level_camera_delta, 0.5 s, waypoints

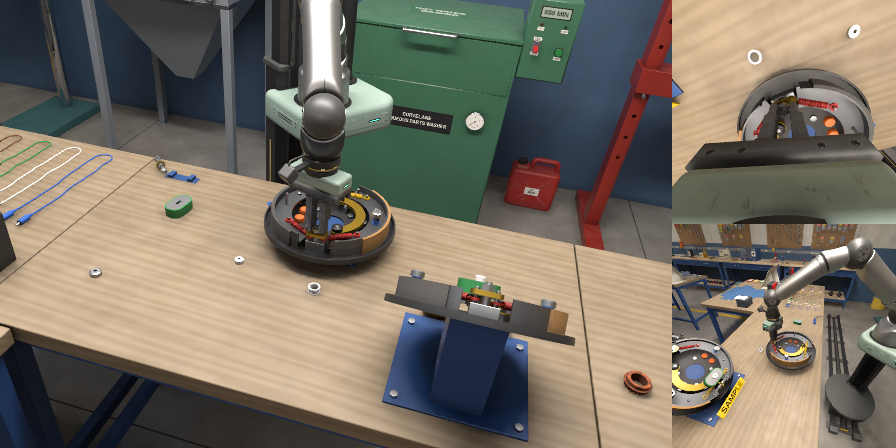R 7 608 895, 0 100 0, -83 0 56, 16. Base. Camera 1507, 4 56 83, 100 -7 0

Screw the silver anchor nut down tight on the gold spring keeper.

R499501500500631500484 B500500500
